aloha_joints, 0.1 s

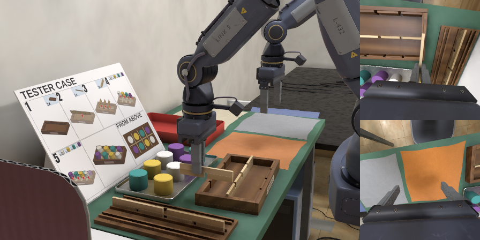R joints -10 24 1 111 -26 52 28, 412 -169 129, 0 0 -100, 0 100 0, 110. L joints 1 25 -11 109 -22 45 10, 424 290 89, 0 0 -100, -9 100 0, 5. Torso joints 494. Base. Camera -7 1102 472, 48 -83 -28, -87 -50 -2
[0.013, 0.432, -0.188, 1.902, -0.382, 0.784, 0.181, 0.05, -0.176, 0.412, 0.015, 1.941, -0.449, 0.910, 0.490, 1.00, 0.494, 0.000, 0.000, 0.000]

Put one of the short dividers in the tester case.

[-0.069, 0.444, -0.148, 1.949, -0.416, 0.774, 0.343, 0.00, -0.175, 0.413, 0.015, 1.942, -0.450, 0.907, 0.491, 1.00, 0.495, 0.000, 0.000, 0.000]
